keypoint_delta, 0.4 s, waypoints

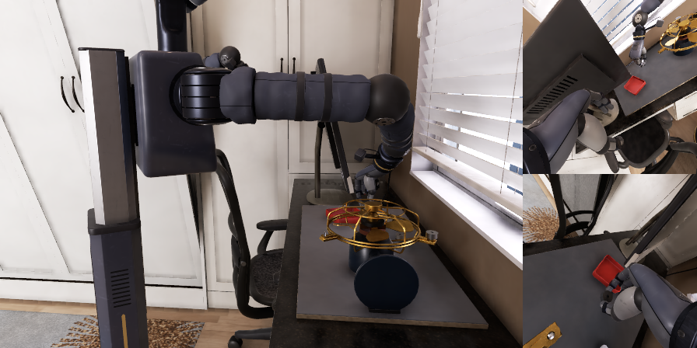R 302 347 1058, -1 100 0, -35 0 94, 9, tips 15 30 124, 16 63 126, 7 46 63, -10 43 56, -22 42 51. L -4 94 1290, -1 100 1, -100 -1 9, 56, tips 15 -11 124, 23 -83 125, 7 -82 125, -10 -40 66, -21 -39 60. Base. Camera 454, 0 23 97, 100 2 0

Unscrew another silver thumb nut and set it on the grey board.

R543539532491500508514501493t502514496i502486496m500500500r500500501l500500500 L500500500495500501504500500t500500500i500500500m500500500r500500501l501500500 B500500500
